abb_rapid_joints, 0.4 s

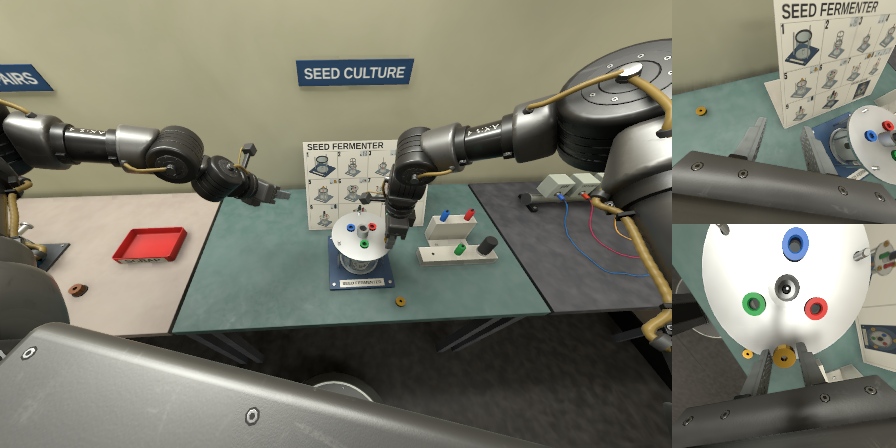R joints 108 1 -128 91 -52 17 -95, 532 -57 167, 0 0 -100, 100 8 0, 35. L joints 108 55 -122 123 -35 -31 -54, 577 280 245, 67 -23 -71, -33 -94 0, 49. Torso joints 794. Base. Camera 126 16 686, 63 13 -76, 20 -98 0
T_ROB_R: MoveAbsJ [107.6,0.9,-127.6,91.0,-52.4,16.8,-94.7], vmax, fine, tool0;
T_ROB_R: g_MoveTo 35.1;
T_ROB_L: MoveAbsJ [107.6,55.0,-121.9,123.3,-35.0,-31.3,-54.2], vmax, fine, tool0;
T_ROB_L: g_MoveTo 48.5;
Set_torso [794.2];
Set_base [0.0,0.0,0.0];

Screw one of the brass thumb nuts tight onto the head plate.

T_ROB_R: MoveAbsJ [103.9,3.0,-120.7,89.7,-60.2,13.9,-69.1], vmax, fine, tool0;
T_ROB_R: g_MoveTo 23.1;
T_ROB_L: MoveAbsJ [107.6,55.1,-121.9,123.4,-35.0,-31.4,-54.2], vmax, fine, tool0;
Set_base [0.1,0.0,0.0];
